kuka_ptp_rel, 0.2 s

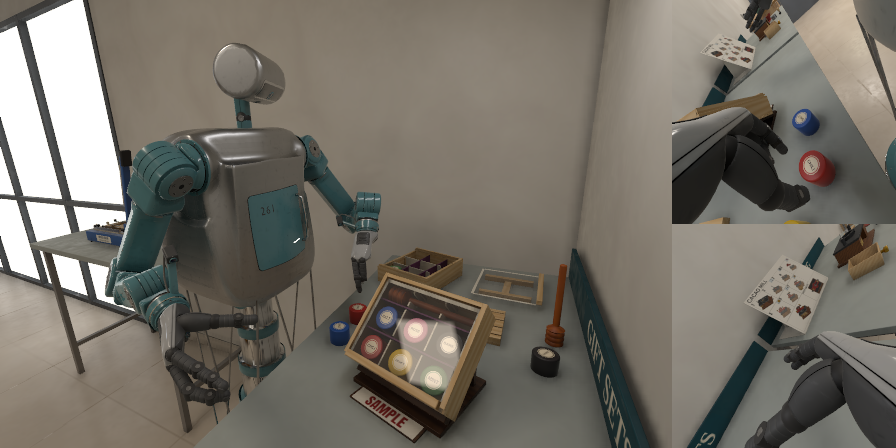R joints -34 3 34 142 32 -36 88, 349 -387 208, 90 40 -17, 35 -90 -27, 96, tips 15 -12 123, 21 106 124, 4 106 125. L joints 18 34 -37 132 50 -80 -13, 311 88 104, 0 0 -100, -33 94 0, 31, tips 15 -15 124, 15 -79 125, 6 -43 74. Torso joints 402. Base. Camera 694 -676 499, -49 83 -26, 87 50 -5

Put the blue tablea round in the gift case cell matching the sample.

L: PTP_REL {A1 3.58, A2 -8.20, A3 -7.39, A4 -2.26, A5 -8.51, A6 -3.02, A7 2.45}
L: GRIP(30.9)
